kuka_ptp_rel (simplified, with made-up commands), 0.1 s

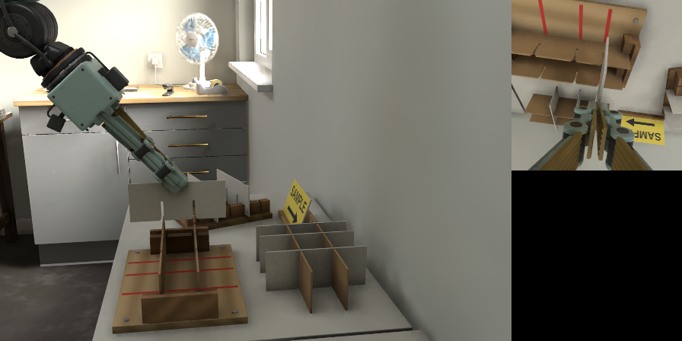R joints -20 34 137 25 -32 -6, 738 177 168, 66 0 -76, 0 100 0, 2. Torso joints 155. Base. Camera 757 -773 433, 13 96 -26, 99 -13 -1

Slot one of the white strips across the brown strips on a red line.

PTP_REL {A1 0.00, A2 0.47, A3 0.05, A4 -0.33, A5 -0.47, A6 0.39}
GRIP(0.0)
